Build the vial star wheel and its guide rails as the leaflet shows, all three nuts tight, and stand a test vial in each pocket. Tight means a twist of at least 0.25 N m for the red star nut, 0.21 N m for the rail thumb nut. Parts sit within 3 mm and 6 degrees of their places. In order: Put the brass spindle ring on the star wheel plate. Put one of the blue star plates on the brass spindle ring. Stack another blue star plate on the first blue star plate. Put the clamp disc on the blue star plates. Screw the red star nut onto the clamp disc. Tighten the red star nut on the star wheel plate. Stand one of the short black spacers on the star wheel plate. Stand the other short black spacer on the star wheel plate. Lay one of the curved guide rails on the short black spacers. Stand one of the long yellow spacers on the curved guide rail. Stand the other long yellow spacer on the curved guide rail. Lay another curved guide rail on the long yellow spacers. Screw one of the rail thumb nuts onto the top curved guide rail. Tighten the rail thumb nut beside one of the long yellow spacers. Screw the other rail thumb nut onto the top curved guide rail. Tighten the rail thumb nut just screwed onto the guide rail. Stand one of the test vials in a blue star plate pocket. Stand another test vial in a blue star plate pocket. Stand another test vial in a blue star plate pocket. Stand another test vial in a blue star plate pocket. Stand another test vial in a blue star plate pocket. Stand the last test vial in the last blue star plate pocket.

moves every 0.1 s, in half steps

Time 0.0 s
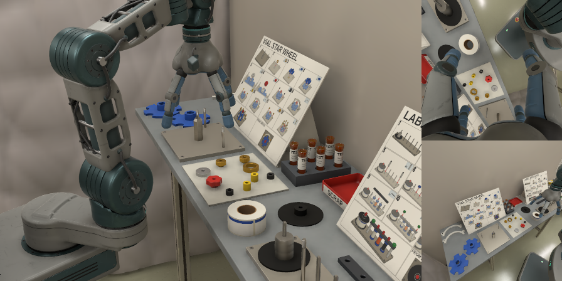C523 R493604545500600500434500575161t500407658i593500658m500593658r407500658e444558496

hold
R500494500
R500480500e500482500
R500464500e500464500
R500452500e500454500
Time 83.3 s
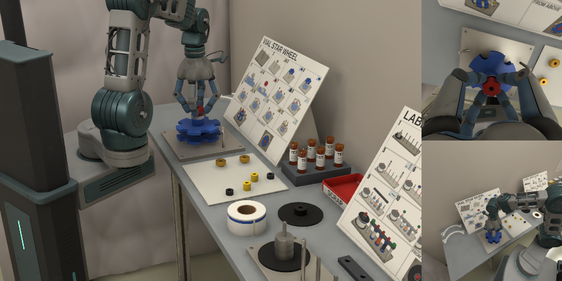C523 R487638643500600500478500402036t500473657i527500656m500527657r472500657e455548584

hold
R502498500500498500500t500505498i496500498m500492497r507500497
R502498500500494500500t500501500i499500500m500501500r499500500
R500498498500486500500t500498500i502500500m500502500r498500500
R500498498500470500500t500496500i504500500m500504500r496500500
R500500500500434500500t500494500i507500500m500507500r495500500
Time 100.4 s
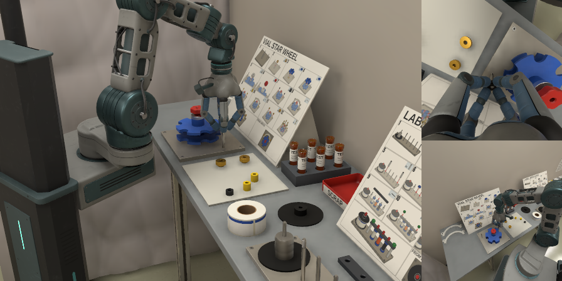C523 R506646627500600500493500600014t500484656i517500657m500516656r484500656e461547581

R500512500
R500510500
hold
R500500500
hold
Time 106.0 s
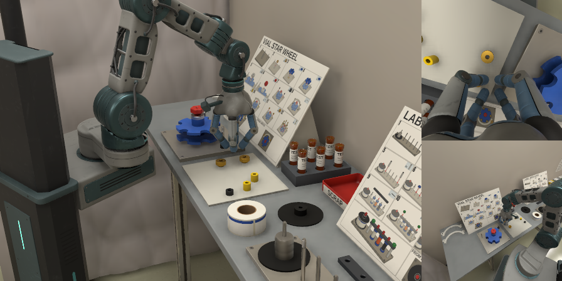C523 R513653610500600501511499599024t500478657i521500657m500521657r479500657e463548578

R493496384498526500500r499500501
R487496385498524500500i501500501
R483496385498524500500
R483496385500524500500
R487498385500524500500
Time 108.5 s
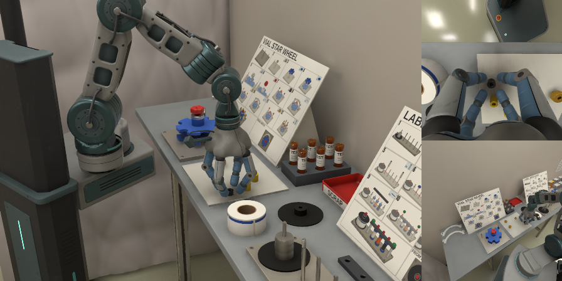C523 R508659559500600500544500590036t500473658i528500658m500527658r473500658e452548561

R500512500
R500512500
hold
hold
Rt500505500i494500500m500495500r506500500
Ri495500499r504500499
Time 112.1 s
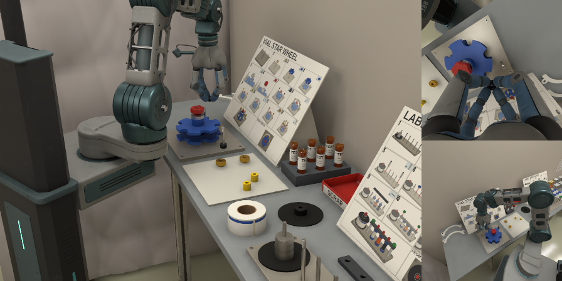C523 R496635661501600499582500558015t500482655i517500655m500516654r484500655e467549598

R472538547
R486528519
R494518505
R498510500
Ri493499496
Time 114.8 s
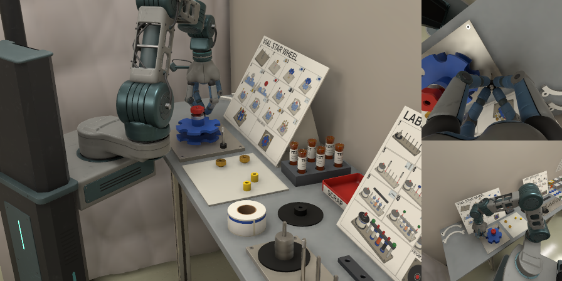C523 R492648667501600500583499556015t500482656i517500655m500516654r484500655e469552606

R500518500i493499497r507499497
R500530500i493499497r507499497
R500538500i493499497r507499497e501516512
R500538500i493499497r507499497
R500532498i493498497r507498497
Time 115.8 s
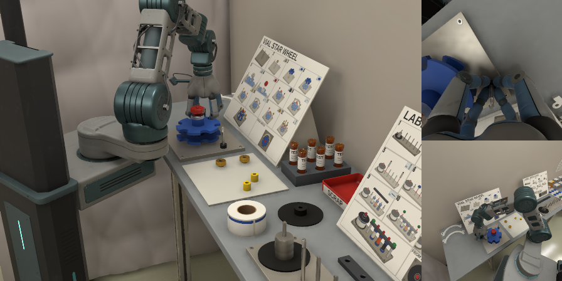C523 R492659667501600500583500556015t500482656i517500655m500516654r484500655e470555610

Ri493498497r507498496
Ri493498497m500496499r507498497
Rt500502500i495499498m500497499r505499498
Rt500501500i498500499m500499499r502500499
Rt500499500i501500500m500501500r499500500
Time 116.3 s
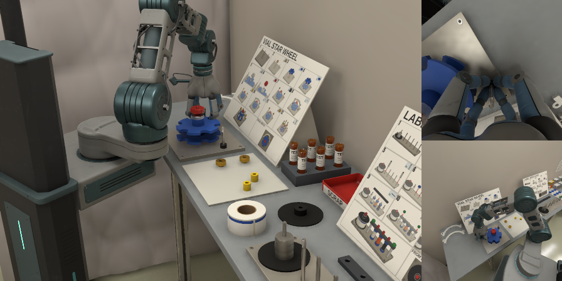C523 R492659667501600500583499556016t500482656i518500655m500516655r484500655e470555610

Rt500497500i503500500m500503500r497500500
Rm500502500
hold
Ri500500499
R500496500i499500500
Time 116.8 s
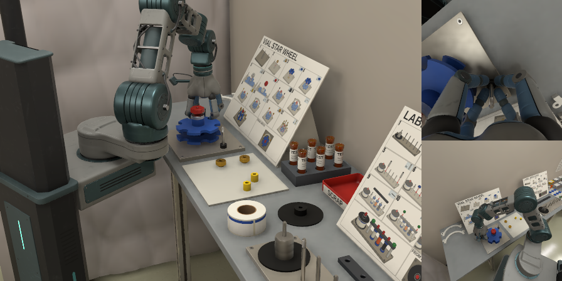C523 R492659667501600500583499556021t500479656i520500655m500519655r481500655e470555610

R500494500
R500486500
R501480506500498500500
R506482542500490500500
R512488583500482500500i501500500r499500500
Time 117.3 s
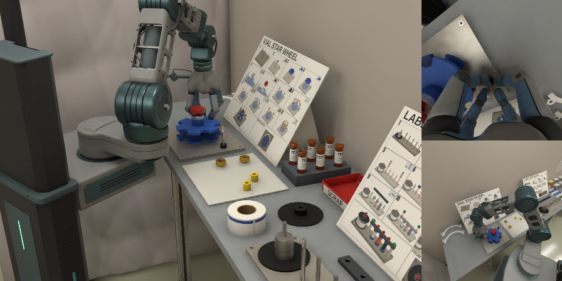C523 R493655670501600501582499558021t500479656i519500655m500519655r481500655e470555611

R517490615498474500500t500498500i503500501m500503501r497500501
R520488625500470500500t500497501i505500502m500505502r495500502
R524486628500468500500t500497501m500505502
R530486628500468500500t500497502i504500502m500504502r496500502e530548604
R542490625502470500500t500498501i502500501e532554601
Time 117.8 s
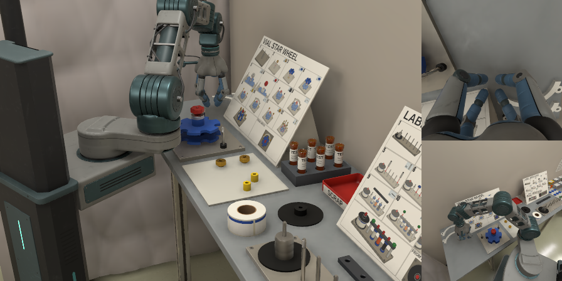C523 R499652702500600499564501577029t500476657i524500657m500524657r476500657e478564636

R555494617502470498500m500502501e532554603
R571502610502472498500i501500500e538560605
R580510597502476498500
R571516568502486498500
R550516541502494498500
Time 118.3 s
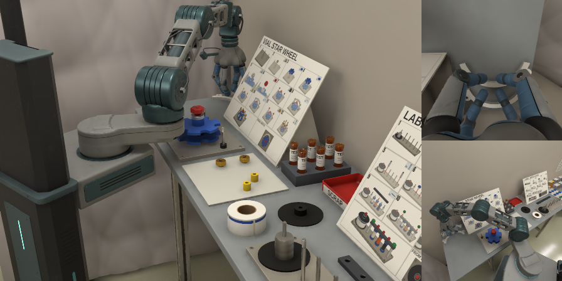C523 R516653727500600499545501589032t500475658i525500657m500525657r475500658e488579662

R526512520
R511510505
R502506498502500500500
R500502498
hold
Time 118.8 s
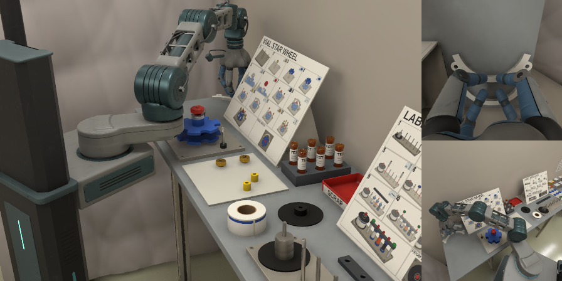C523 R519655730500600500544500590032t500475658i525500657m500525657r475500658e490582664

hold
R498502500t500493500i507500500m500507500r493500500
R498506498
R498510496
R498510498m500503500r497500500
R498510500
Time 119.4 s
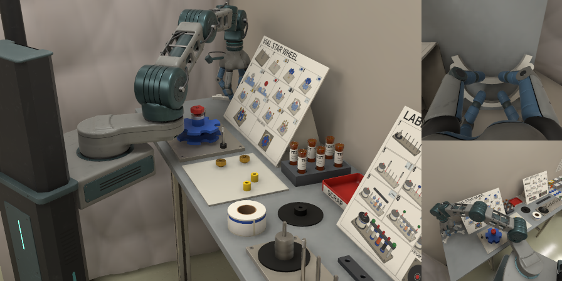C523 R519657729500600500544500590045t500468658i532500657m500532658r468500658e490582664

R500512500
R500512500
R502512500
R500512500
R500512500
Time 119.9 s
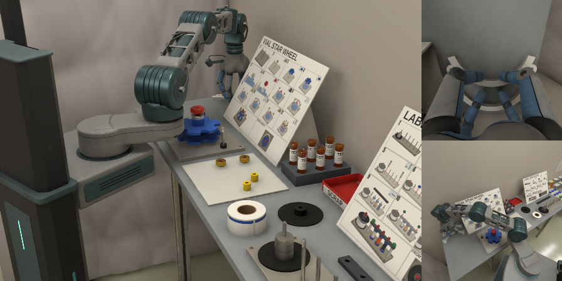C523 R519660730500600500544500590046t500468658i532500657m500532658r468500658e490583664

R500508498
R500504500
hold
R500500500
hold
Rt500506500i494500500m500494500r506500500
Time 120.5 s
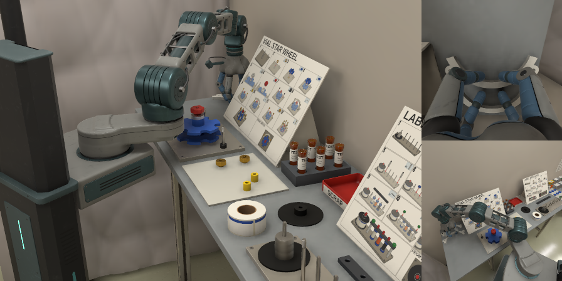C523 R519661729500600500544500590046t500468658i532500657m500532658r468500658e490584664

Rt500512500i488500500m500488500r512500500
Rt500512500i488500500m500488500r512500500
Rt500513500i488500500m500487500r513500500
Rt500502499i498500499m500497499r503500499
Rt500505498i493500497m500493497r507500497
Rt500507497i491500496m500490495r510500495
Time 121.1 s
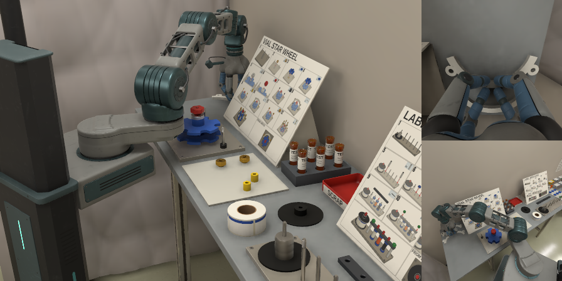C523 R519661729500600500544500590018t500482657i519500657m500519658r481500658e490583664

Ri489500496m500489496r511500496
R500498500t500507497i490500496m500490496r510500496
R498488500i489500495m500489495r511500495
R494474497t500508496i488500494m500488494r513500494
R468458485t500509495i487500493m500487493r514500493
R443448467i486500493m500486492e472458456
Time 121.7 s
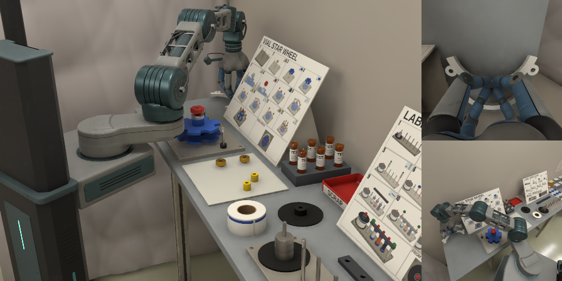C523 R516656728500600500544500590013t500484657i516500656m500516657r484500657e488580662

R434446444e468452435
R446450421
R466458401
R485464385
R500470377
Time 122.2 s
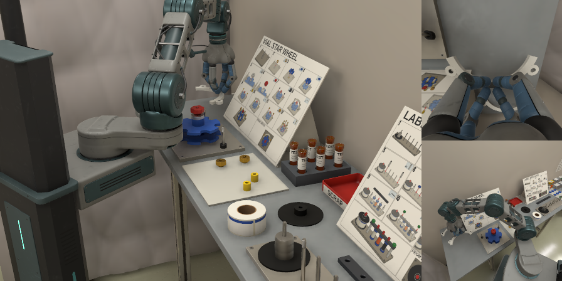C523 R505645710501600501544499590013t500484657i516500656m500516657r484500657e481566640

R508474375
R512478376
R514480376
R512482374
R508484375
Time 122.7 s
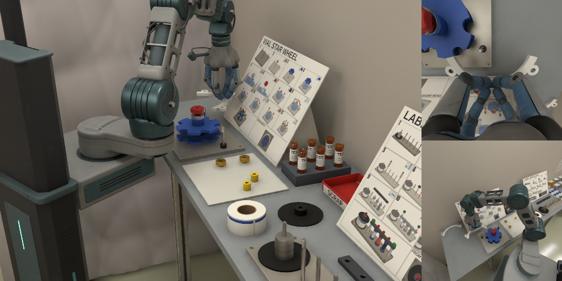C523 R507639675500600501544499590013t500484657i516500656m500516657r484500657e476554612

R504488373498498500500
R499492382
R498498414
R497504452
R500510484
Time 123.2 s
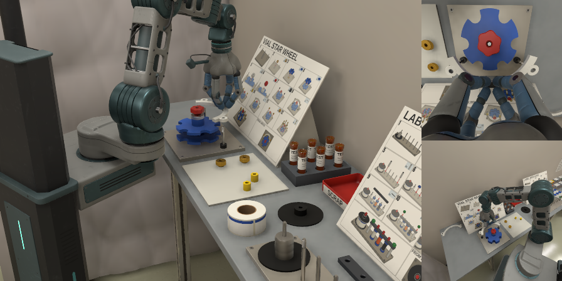C523 R507638650501600501544499590013t500484657i516500656m500516657r484500657e468549593

R500512496
hold
R500504500
hold
R500500500
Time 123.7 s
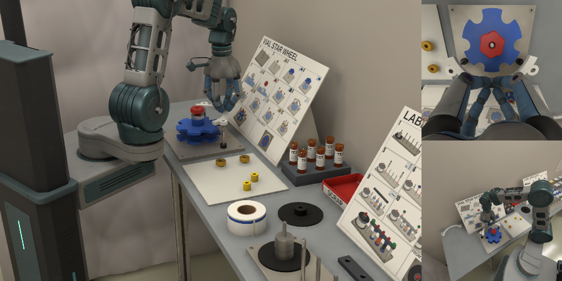C523 R507640650500600500544500590013t500484657i516500656m500516657r484500657e468549594

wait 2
R500502500
R500506500500502500500
R498510498
R498512498
R500512498
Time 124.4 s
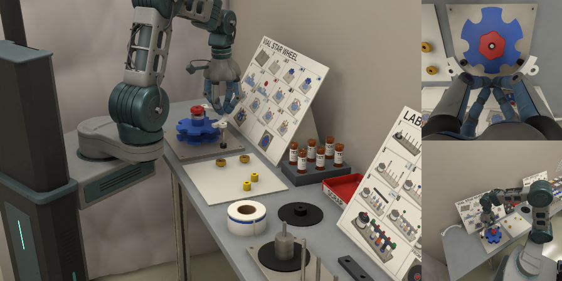C523 R507642649500600500544500590013t500484657i516500656m500516657r484500657e468549594

R500512500
R500510500
R500510500e500510504
R500512500
R500512500
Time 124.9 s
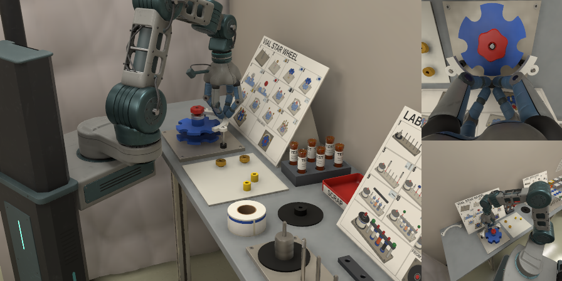C523 R507645649500600500544500590013t500484657i516500656m500516657r484500657e469551595

R500510500
R500512500
hold
R500504500
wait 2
Rt500509496i487500493m500487493
Rt500503498i494500496m500494496r506500496
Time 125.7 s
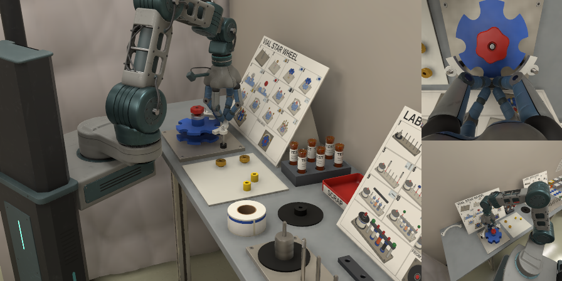C523 R507647649500600500544500590013t500484657i516500657m500516657r484500657e469551596

Rt500494500i505500499m500505499r495500499
Rt500489501i511500501m500511501r489500501
Rt500488502i512500502m500512502r488500502
Rt500493501m500508502
Ri504500500r497500500
